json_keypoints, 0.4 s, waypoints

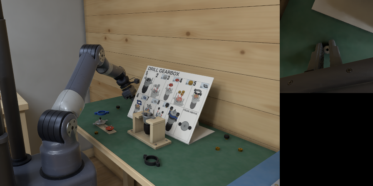R 619 267 17, 33 -38 -86, -75 -66 0, 14. Base. Camera -193 -830 492, 58 77 -28, 80 -60 -1
{"arm": {"points": [579.2, 312.2, 120.7, 631.5, 278.2, 16.9, 606.3, 255.8, 17.0]}, "base": [0.0, 0.0, 0.000]}

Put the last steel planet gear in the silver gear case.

{"arm": {"points": [577.7, 313.4, 127.7, 624.9, 274.9, 23.9, 609.9, 261.5, 24.0]}}
